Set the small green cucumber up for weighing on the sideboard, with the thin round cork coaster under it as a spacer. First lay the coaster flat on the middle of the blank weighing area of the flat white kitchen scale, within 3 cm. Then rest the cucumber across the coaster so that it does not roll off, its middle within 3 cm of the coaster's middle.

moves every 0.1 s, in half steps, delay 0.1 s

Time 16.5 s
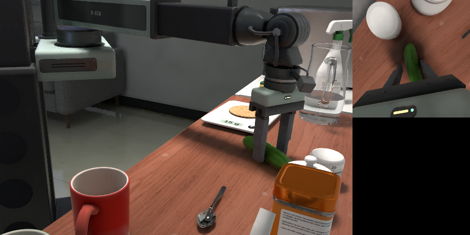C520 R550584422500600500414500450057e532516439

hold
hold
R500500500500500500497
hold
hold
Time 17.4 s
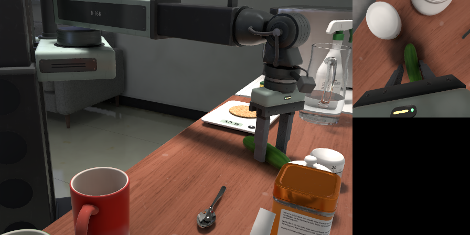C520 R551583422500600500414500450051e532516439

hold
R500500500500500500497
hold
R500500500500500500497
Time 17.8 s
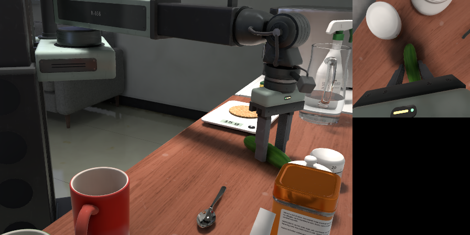C520 R550583422500600500414500450045e532516439

hold
R500500500500500500497
hold
R500500500500500500497
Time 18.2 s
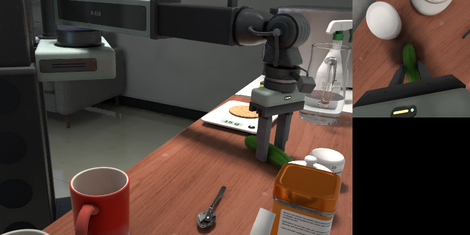C520 R551583422500600500414500450039e532516439

hold
R500500500500500500497
R500500500500500500497
R500500500500500500497
hold
R500500500500500500497
hold
R500496500
R500482500e498482502
R500464500e498466502
R500452500e498456502
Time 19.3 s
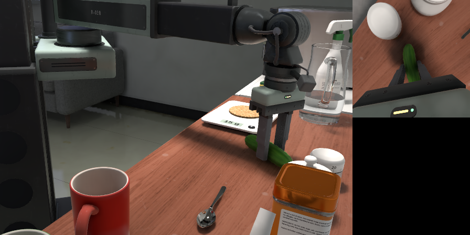C520 R551582422500600500414500450038e532515439

R500454500e498454502
R500464500e498466502
hold
hold
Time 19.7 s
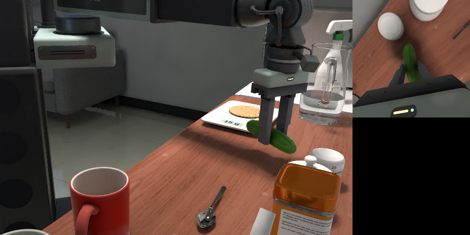C520 R551573422500600500414500450038e532506439

hold
R499500520
R501500544
R500498572
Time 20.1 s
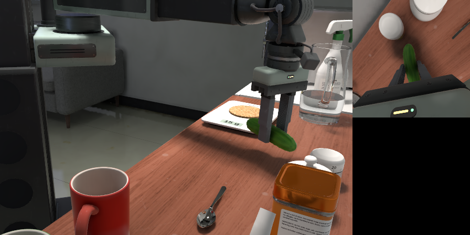C520 R551573425500600500414500450038e532506443

R499500590
R501500600
R503500600
R501498598
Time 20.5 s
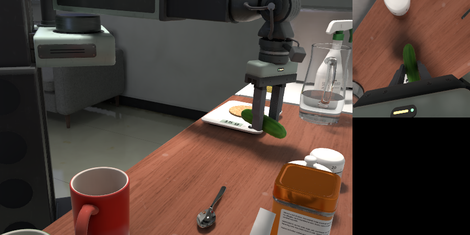C520 R551573444500600500414500450038e530506462

R501498598
R501500600
R501500600
R501500600
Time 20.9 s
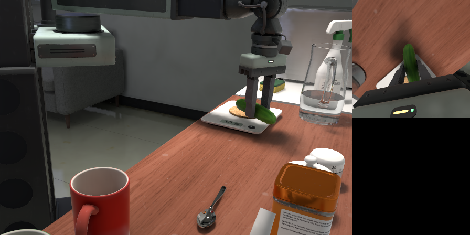C520 R551573463500600500414500450038e529506476

R501500594
R501500578
R500500556
R501498530
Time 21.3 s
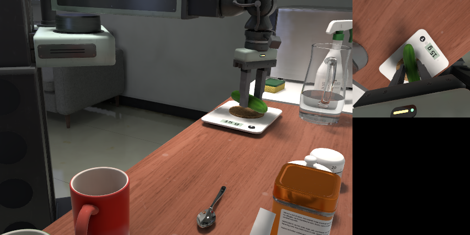C520 R551573482500600500414500450038e528506493

hold
hold
R500500500
R500502500
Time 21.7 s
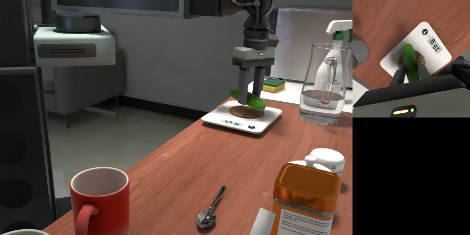C520 R551573486500600500414500450038e528506496

R500510500e500510502
R500522500e498522502
R500526500e498528502
R500520500e498522502
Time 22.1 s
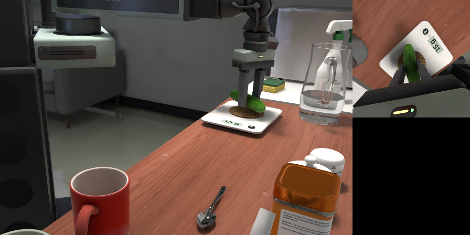C520 R551576486500600500414500450038e528509496

hold
hold
hold
R500500500500500500537
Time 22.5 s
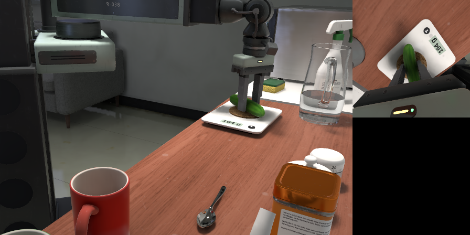C520 R551577486500600500414500450038e528510496

hold
hold
hold
hold
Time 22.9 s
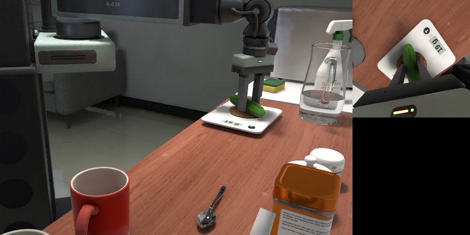C520 R551577486500600500414500450038e528510496

hold
hold
hold
hold
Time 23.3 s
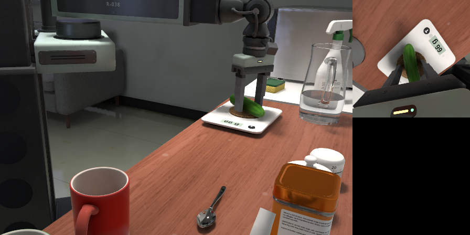C520 R551577486500600500414500450075e528510496

hold
hold
hold
R500496500
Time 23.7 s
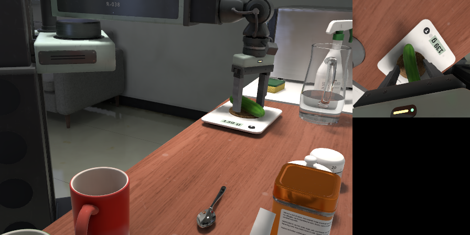C520 R551577486500600500414500450075e528510496

R500484500e498486502
R500468500e498468502
R500454500e498458502
R500442500e498454502
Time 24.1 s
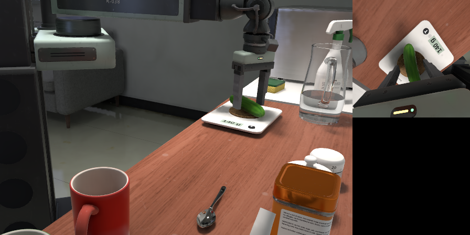C520 R551574486500600500414500450075e528507496

R500442500e498454502
R500442500e498454502
R500440500e498454502
R500442500e498456502
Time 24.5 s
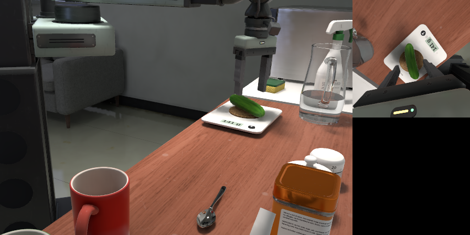C520 R551564486500600500414500450075e528497496

R500450500e498456502
R500466500e498466502
hold
hold
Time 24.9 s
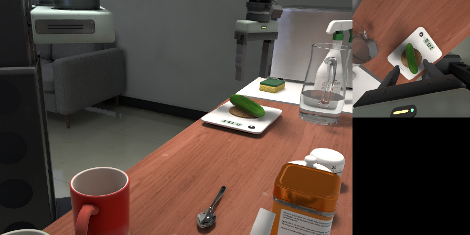C520 R551555486500600500414500450075e528488496

hold
hold
hold
hold
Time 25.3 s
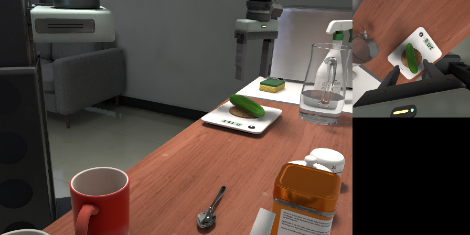C520 R551555486500600500414500450075e528488496

hold
hold
hold
hold
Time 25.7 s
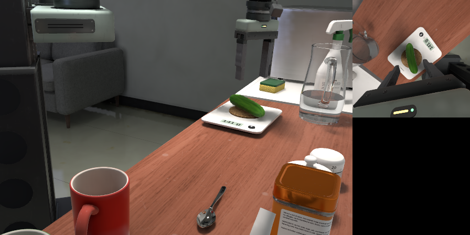C520 R551555486500600500414500450075e528488496

hold
hold
hold
hold
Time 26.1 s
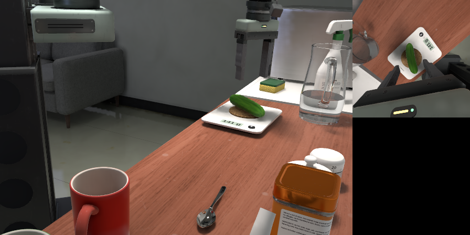C520 R551555486500600500414500450075e528488496

done
